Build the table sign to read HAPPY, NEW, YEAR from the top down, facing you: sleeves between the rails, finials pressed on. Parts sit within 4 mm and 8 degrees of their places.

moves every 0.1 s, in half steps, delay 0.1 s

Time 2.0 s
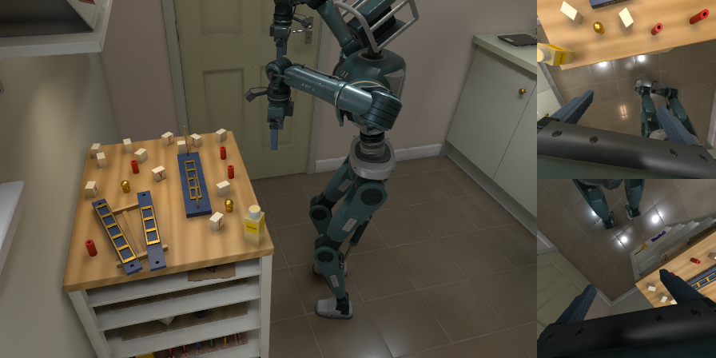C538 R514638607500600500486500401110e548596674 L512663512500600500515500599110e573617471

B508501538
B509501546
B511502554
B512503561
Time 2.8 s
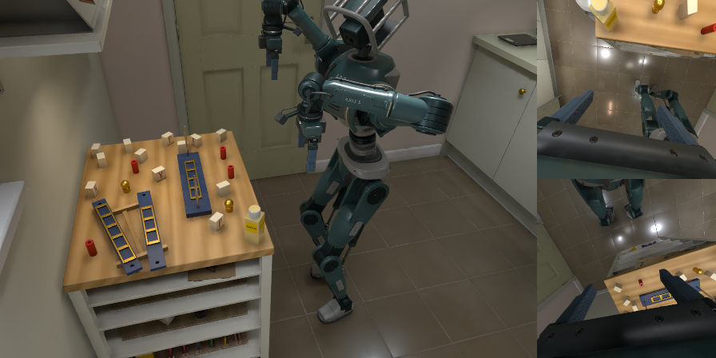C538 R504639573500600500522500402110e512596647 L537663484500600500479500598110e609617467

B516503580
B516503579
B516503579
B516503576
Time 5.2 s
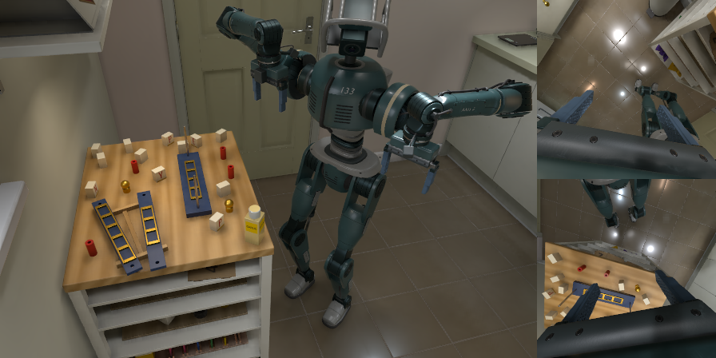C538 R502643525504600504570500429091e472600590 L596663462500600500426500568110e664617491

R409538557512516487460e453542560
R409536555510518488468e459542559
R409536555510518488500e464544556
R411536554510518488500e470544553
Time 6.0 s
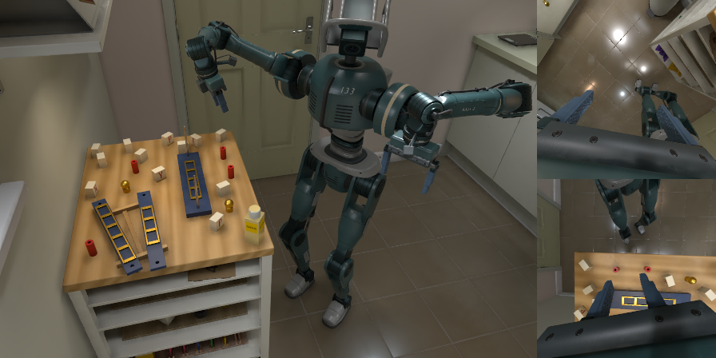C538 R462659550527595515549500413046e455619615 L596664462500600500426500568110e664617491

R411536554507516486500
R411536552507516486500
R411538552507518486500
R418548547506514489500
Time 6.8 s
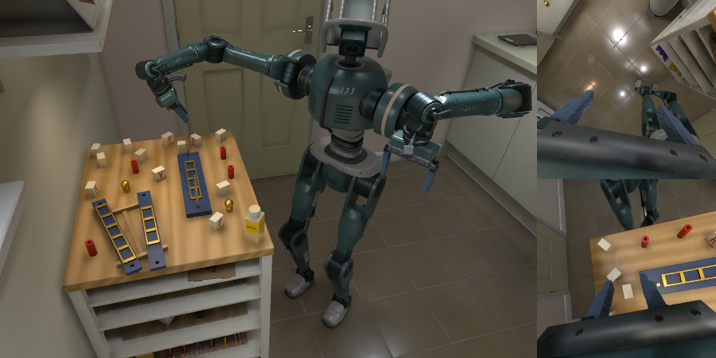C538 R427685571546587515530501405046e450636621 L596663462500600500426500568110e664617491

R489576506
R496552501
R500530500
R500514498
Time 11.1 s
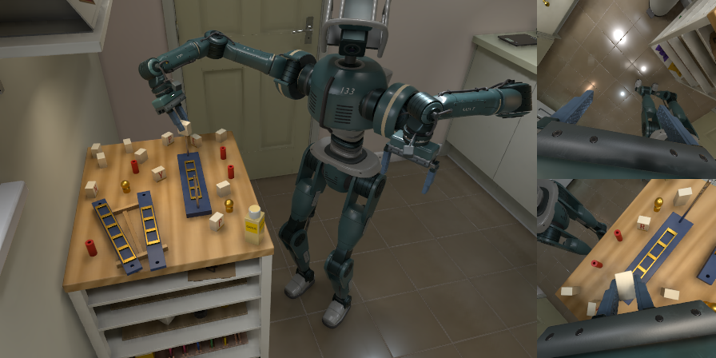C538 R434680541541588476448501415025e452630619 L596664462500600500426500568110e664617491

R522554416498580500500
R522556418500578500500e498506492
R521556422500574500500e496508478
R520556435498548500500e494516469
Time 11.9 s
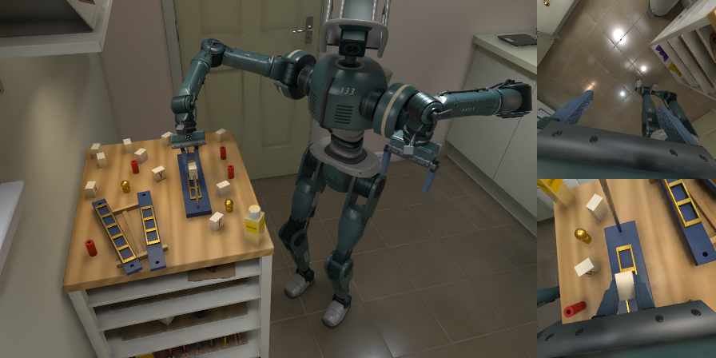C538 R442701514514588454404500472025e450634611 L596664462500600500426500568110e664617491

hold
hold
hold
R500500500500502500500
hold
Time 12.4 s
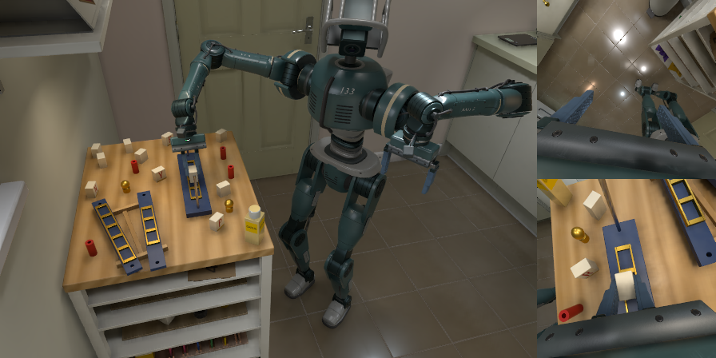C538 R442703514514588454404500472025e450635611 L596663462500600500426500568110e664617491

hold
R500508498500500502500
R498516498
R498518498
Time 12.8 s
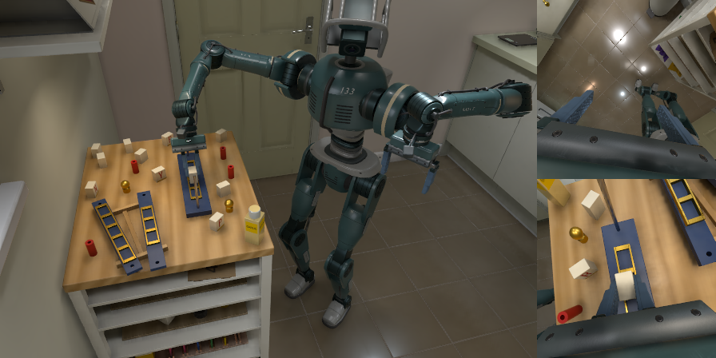C538 R442704514513588454404499472025e450635610 L596663462500600500426500568110e664617491

R498516498502502500500
R500514500
R500512500500500500500
R500506500
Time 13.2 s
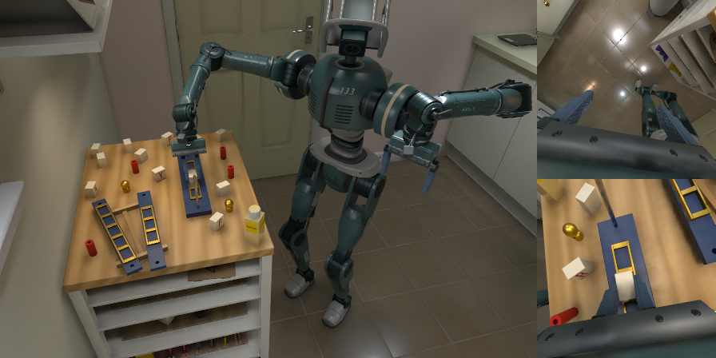C538 R441708514512588455404500473025e450637609 L596663462500600500426500568110e664617491

hold
hold
R500500500500500500514
hold
hold
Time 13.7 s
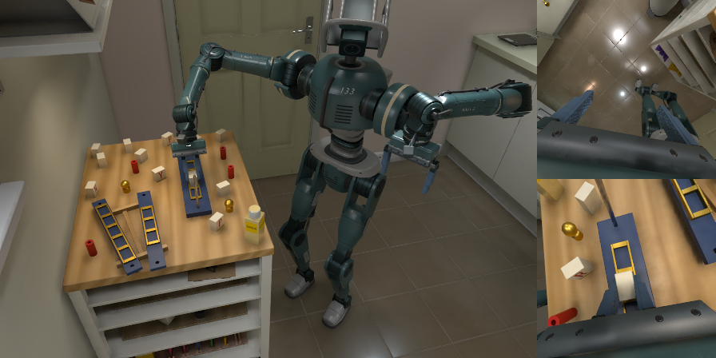C538 R441708514512588454404499473032e450637609 L596663462500600500426500568110e664617491

hold
R500498500500500500507
R500482500
R502464500
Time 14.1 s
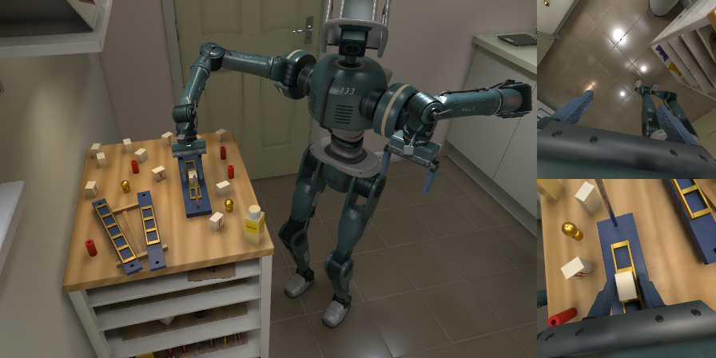C538 R441708514512588454404499473046e450637609 L596663462500600500426500568110e664617491

R511452504502496502500
R520454508504486501500
R529466511507462505500
R533482514514440507500
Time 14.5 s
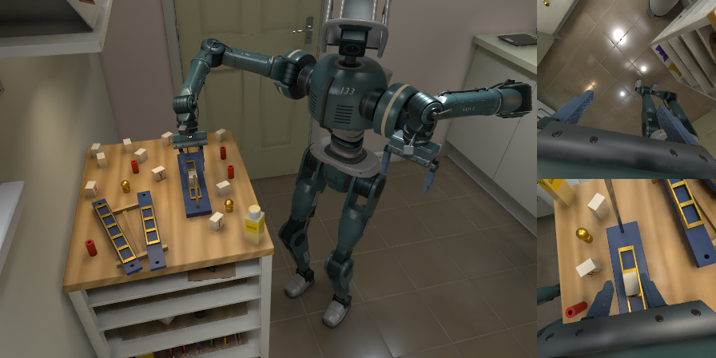C538 R444699514514589456405499468046e450633611 L596663462500600500426500568110e664617491

R536494515516428509500e503496463
R536500515515422511500e506492456
R537504511513420516500
R535506503511420516500
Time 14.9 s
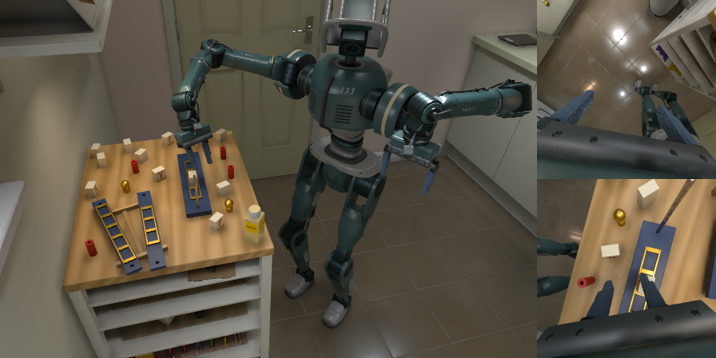C538 R451696518525594477433499426046e451632604 L596663462500600500426500568110e664617491

R532506496508422519500
R529508490504422520500
R526508485502420520500e515492452
R523508481500422520500e516490456
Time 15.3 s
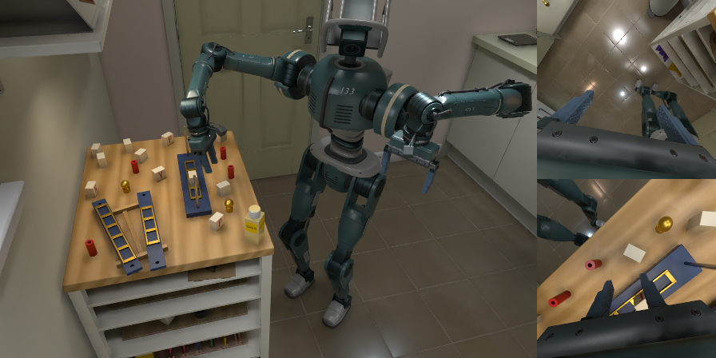C538 R459698517518598499495499400046e454631591 L596663462500600500426500568110e664617491

R522508479496422519500e513492465
R522512477493424518500
R522514475493440514500
R524516477494460509500
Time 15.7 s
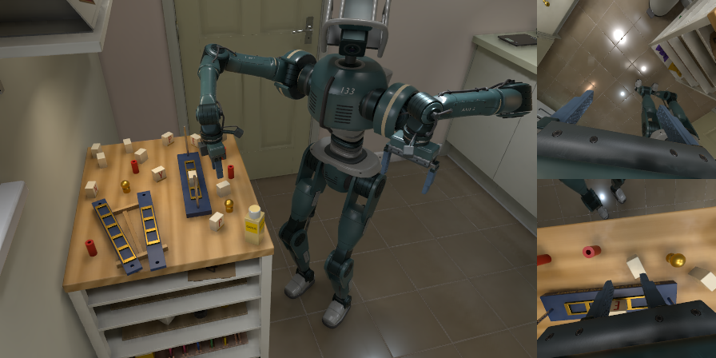C538 R464700512503600502550500413046e456630584 L596663462500600500426500568110e664617491

R517518484497480505500
R509518492
R504512497500500500500
hold
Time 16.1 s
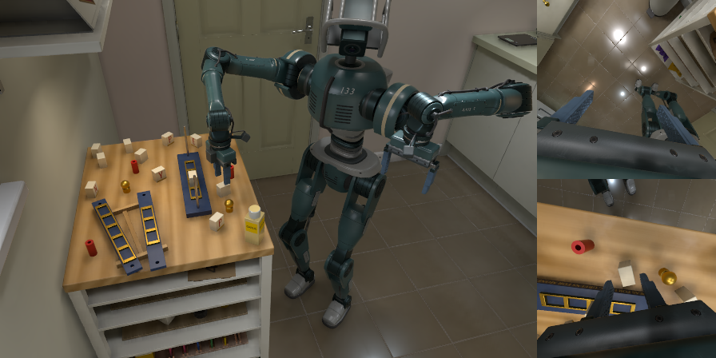C538 R467704509500600500561500421046e457632582 L596663462500600500426500568110e664617491

R500500500
hold
hold
R500516500500500500493
R500532498
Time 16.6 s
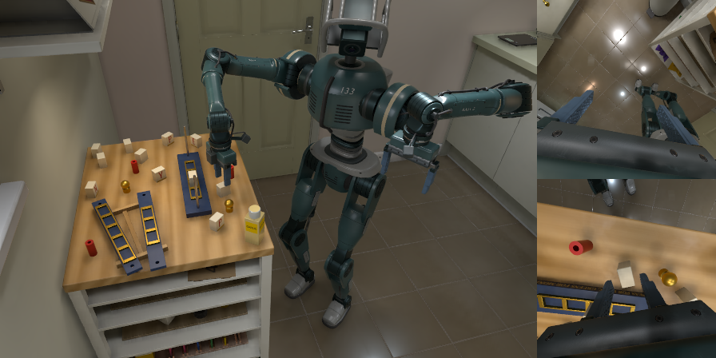C538 R467704509500600500561500421046e457632582 L596663462500600500426500568110e664617491

R500538498
R498536500
R500526500
R500516500
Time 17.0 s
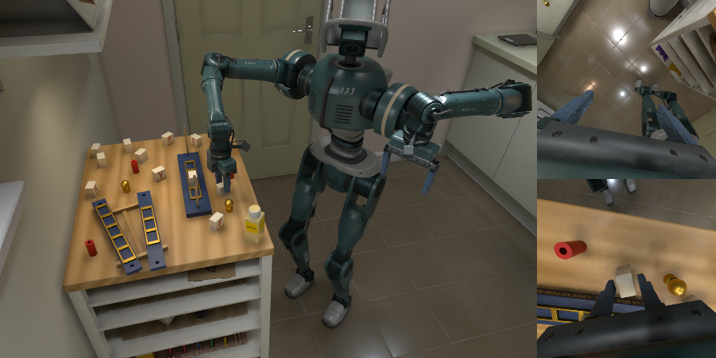C538 R467712509500600500561500421039e456636580 L596663462500600500426500568110e664617491

R500508500
hold
hold
R500500500500502500461
hold
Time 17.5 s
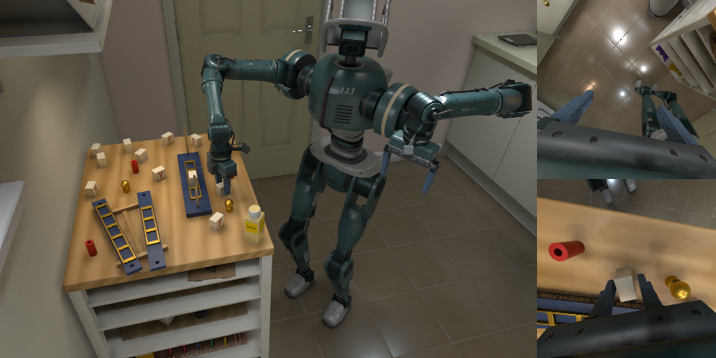C538 R467714509500600500561500421039e456637580 L596663462500600500426500568110e664617491

hold
hold
hold
hold
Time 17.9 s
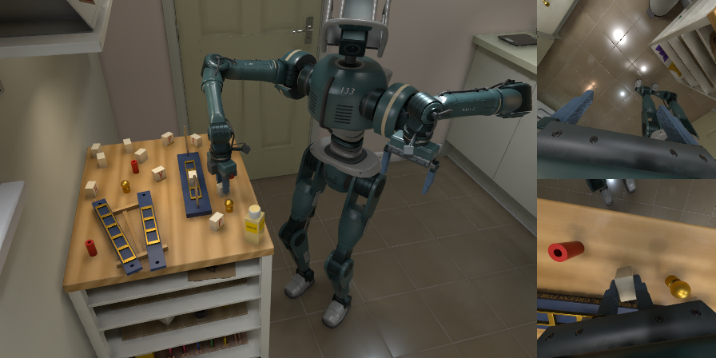C538 R467714509500600500561500421025e456637580 L596663462500600500426500568110e664617491

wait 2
R500482500
R499466504
R489464518500502500500
R480472533500510500500e491478536
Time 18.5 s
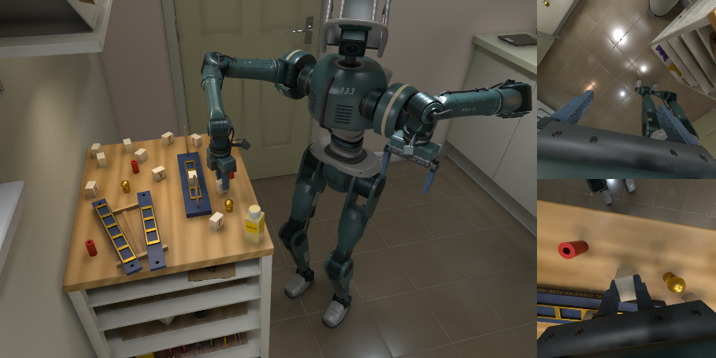C538 R466708510500600500560501420025e456634583 L596664462500600500426500568110e664617491

R472478544500536500500
R471484551502562500500
R470488553502574500500
R468492553500578500500
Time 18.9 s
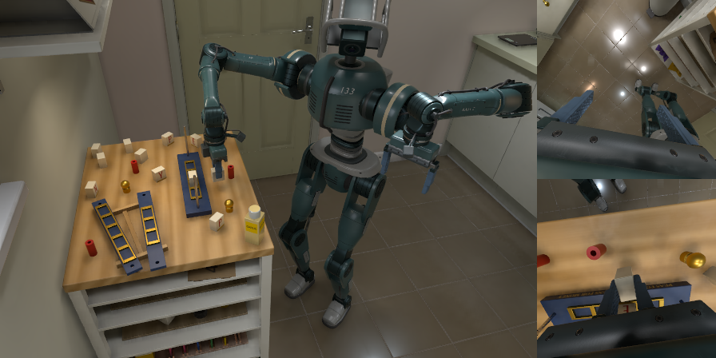C538 R461705519500600500531501405025e454631591 L596663462500600500426500568110e664617491

R468492555500578500500e493486556
R468492555500578500500e496484554
R468492553500578500500
R465492552500578500500
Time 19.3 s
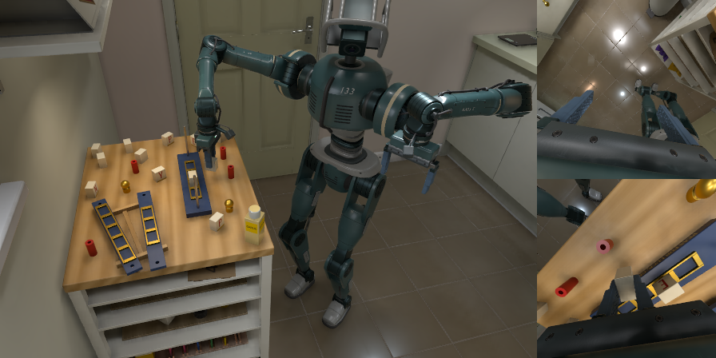C538 R454703531500600500473500404025e452628603 L596663462500600500426500568110e664617491

R461492549502580500500
R458494543502578500500e494516544
R452496524500574500500
R448500506500568500500
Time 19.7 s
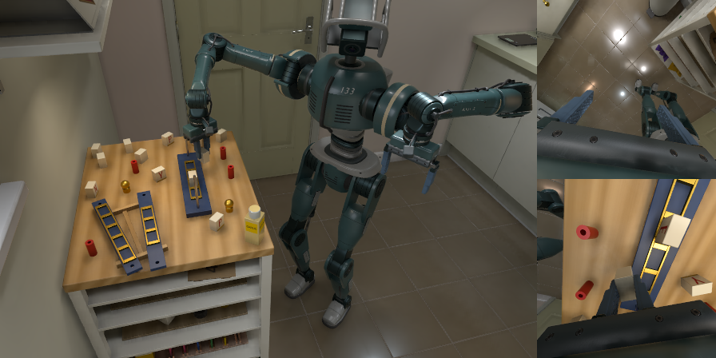C538 R445701541500600500424500436025e451629614 L596663462500600500426500568110e664617491

R452502495502558502500
R459504490502546502500
R472506491500526500500
R483510495
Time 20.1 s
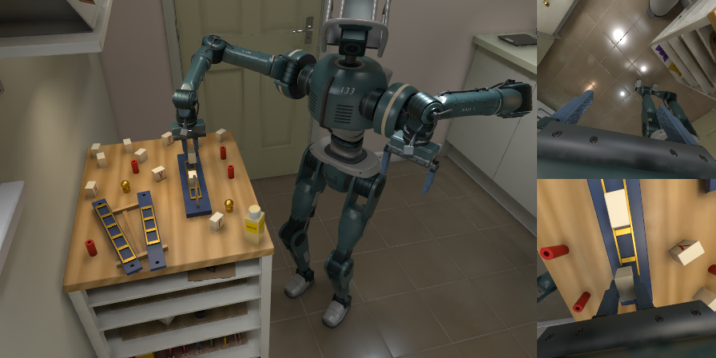C538 R435702540500600501404500472025e451631612 L596664462500600500426500568110e664617491

R491508498
hold
R500500500500500502500
hold
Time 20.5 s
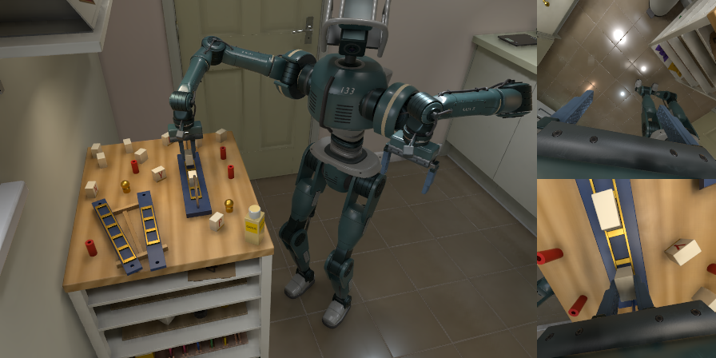C538 R434703540500600501404500472025e451632611 L596663462500600500426500568110e664617491

hold
R502506500498500498500
R504514499
R502518500498500500500
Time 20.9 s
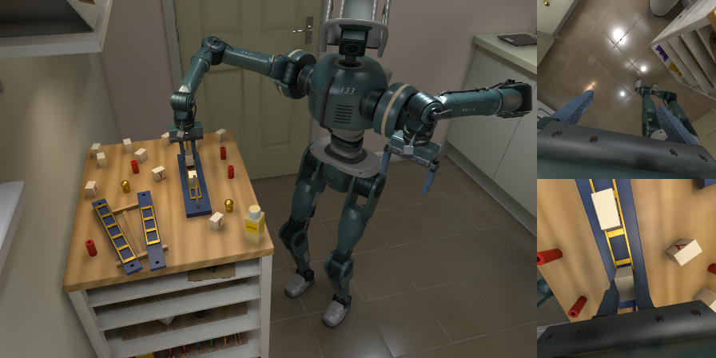C538 R434705540500600500404500472025e450632612 L596663462500600500426500568110e664617491

R500518502
R500514502
R500512500
hold
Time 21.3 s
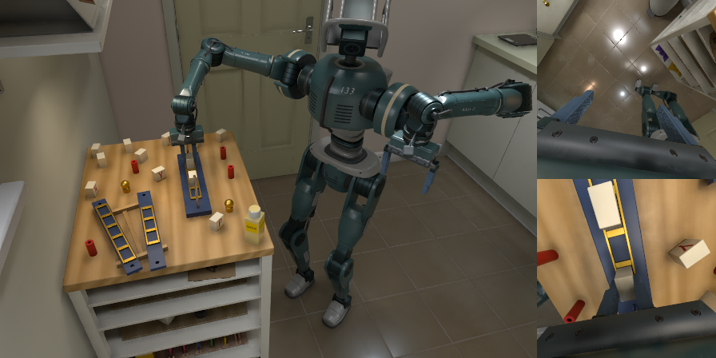C538 R434708540499600500404499472025e450634612 L596663462500600500426500568110e664617491

hold
hold
R500500500500500500514
hold
hold
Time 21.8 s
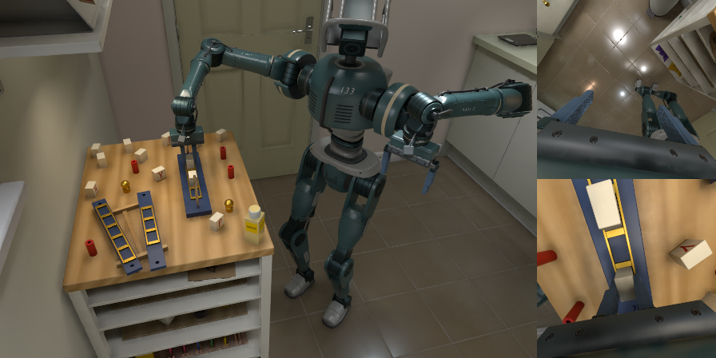C538 R434708540499600500404499472028e450634612 L596663462500600500426500568110e664617491

hold
R500490500500500500503
R500472500
R503454504e506478509
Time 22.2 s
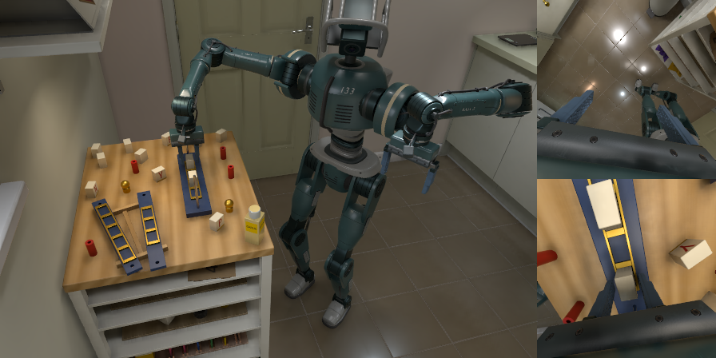C538 R434708540499600500404499472042e450633612 L596663462500600500426500568110e664617491

R507442507e509472515
R520444516496500499500
R536462529489500496500
R549484539480500494500
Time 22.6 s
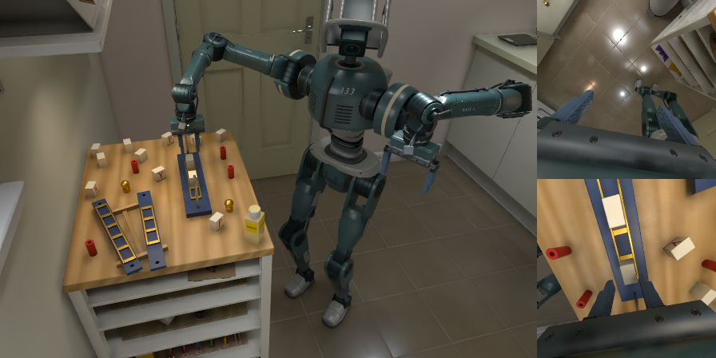C538 R436696542499600498404499472042e452629616 L596664462500600500426500568110e664617491

R560502547469500490500
R567514550461500487500
R569520549456500486500
R564522546463500489500
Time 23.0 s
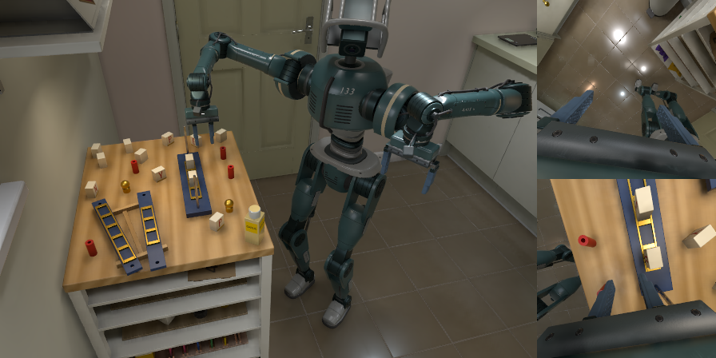C538 R449696552506597476404499472042e455637639 L596663462500600500426500568110e664617491

R555526542478500492500
R538526529491500496500
R520522516
R507516507
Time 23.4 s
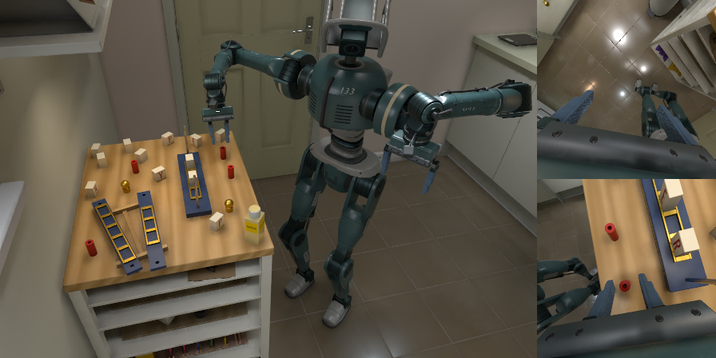C538 R461701561511590458404499472042e464651659 L596663462500600500426500568110e664617491

R503508504
hold
hold
hold
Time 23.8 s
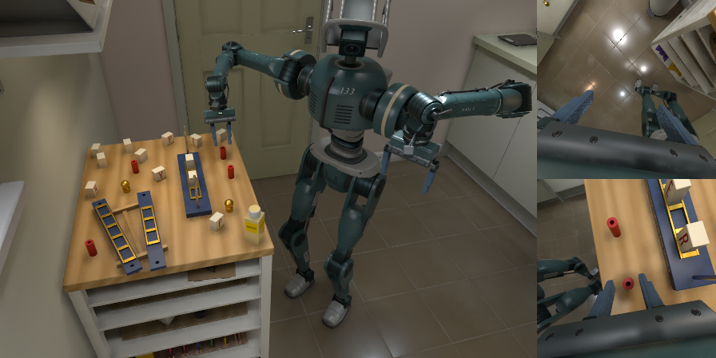C538 R462703561512590458404500472042e464652659 L596663462500600500426500568110e664617491

hold
R500516500500498500493
R500530500
R500534500
R500532500
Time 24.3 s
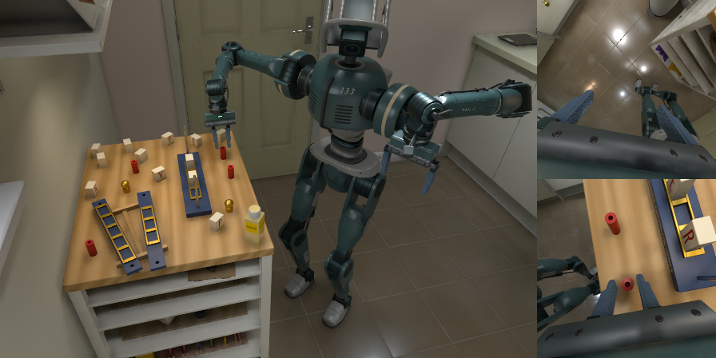C538 R462707561512590459404500471035e464652659 L596663462500600500426500568110e664617491

R500526500
R500514500
R500506500
hold
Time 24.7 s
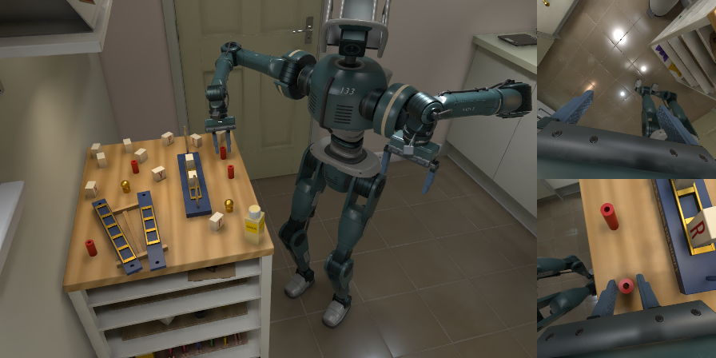C538 R462712561512590459404500471035e464652658 L596663462500600500426500568110e664617491

hold
R498500500500500500465
hold
hold
hold
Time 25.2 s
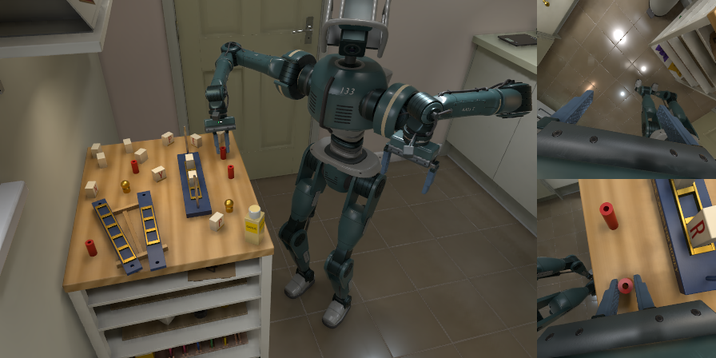C538 R462712561512590459404500471021e464652658 L596663462500600500426500568110e664617491

hold
hold
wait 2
R500480500
R496458501500502500500
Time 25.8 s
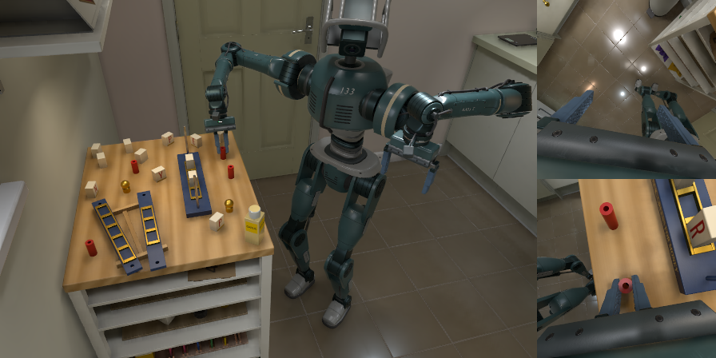C538 R462712561512590459404500471019e464652658 L596663462500600500426500568110e664617491

R478438500500508500500
R455424501500516500500
R433414501500532500500
R421410502500544500500
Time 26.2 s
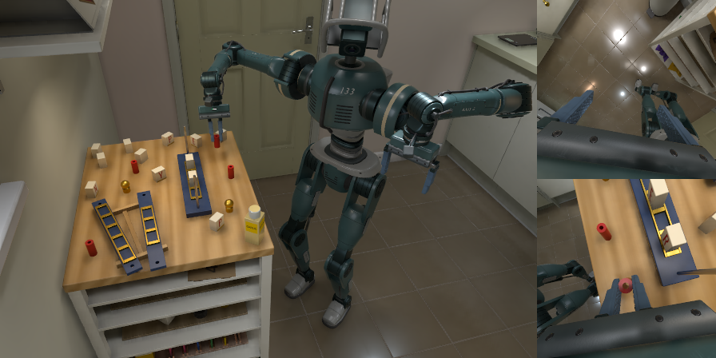C538 R455697561508590457402500481019e464651659 L596663462500600500426500568110e664617491

R416408500500550500500
R418412500500548500500
R431426502500538502500
R447446502500524502500
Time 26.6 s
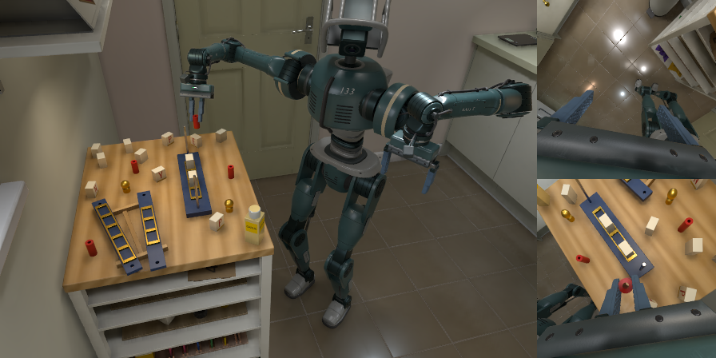C538 R437677562493590457401500516019e462647656 L596663462500600500426500568110e664617491

R465472501
R482490500500502500500
R492500500
hold
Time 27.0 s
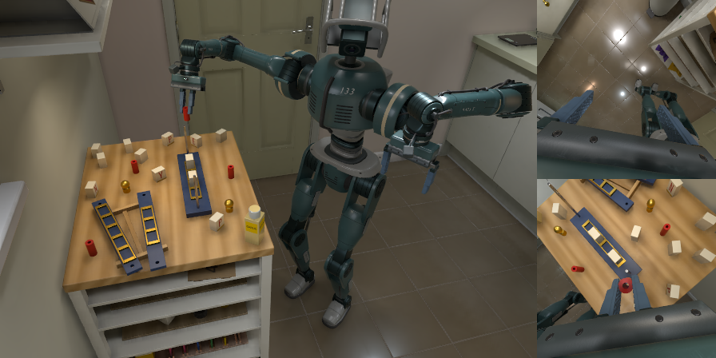C538 R430671562489590458403499523019e461644653 L596663462500600500426500568110e664617491

hold
hold
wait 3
R497502486
R495504473502500500500
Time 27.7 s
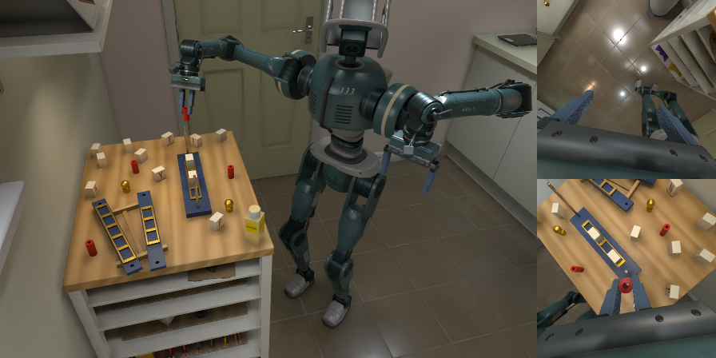C538 R430672562489590458403499523019e461644653 L596663462500600500426500568110e664617491

R494506471
R495506476
R498510488
R500514498
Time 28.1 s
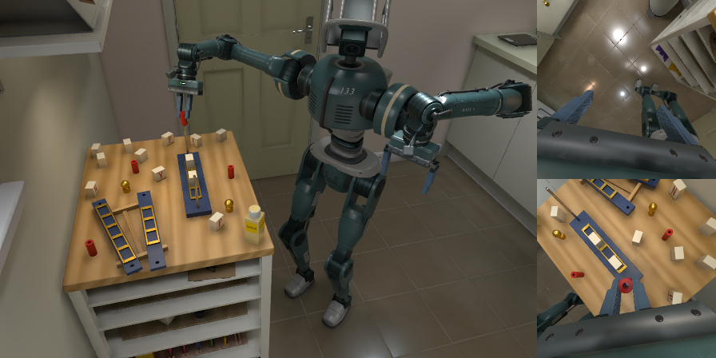C538 R429673556489591459403499523019e458642648 L596663462500600500426500568110e664617491

R500514500
R500510500
R500506500
hold
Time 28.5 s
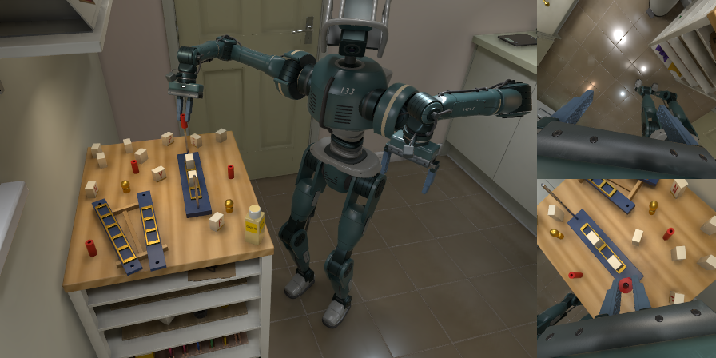C538 R429676556489590459403499523019e458642649 L596663462500600500426500568110e664617491

hold
hold
R500518500
R500540500
R500560500
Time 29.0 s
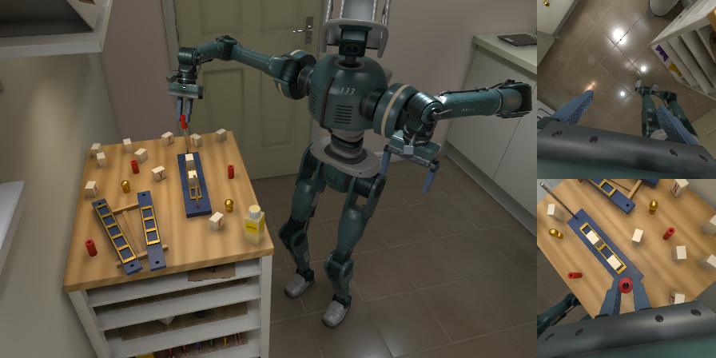C538 R429677556489591459403499523019e458643649 L596663462500600500426500568110e664617491

R500574500
R500580500
R500580500
R500570500
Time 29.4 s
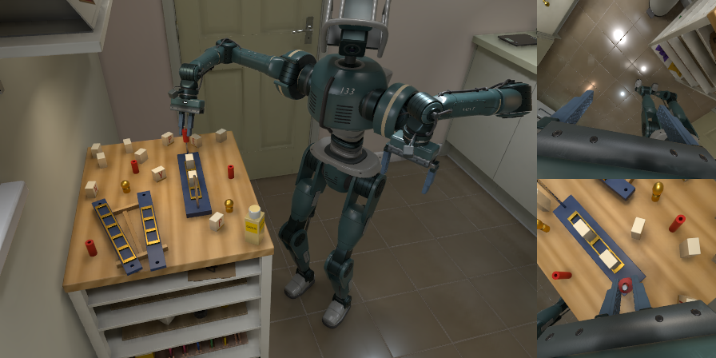C538 R429693556489591459403499523019e459646650 L596663462500600500426500568110e664617491

R500556500500502500500e500502498
R500538500
R500520500
R502512502
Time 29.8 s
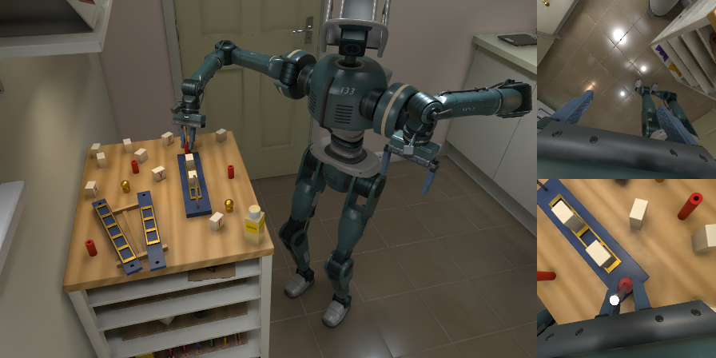C538 R429706556489591459403499524019e458648650 L596663462500600500426500568110e664617491

R500504500
hold
hold
R500500500500500500515
hold
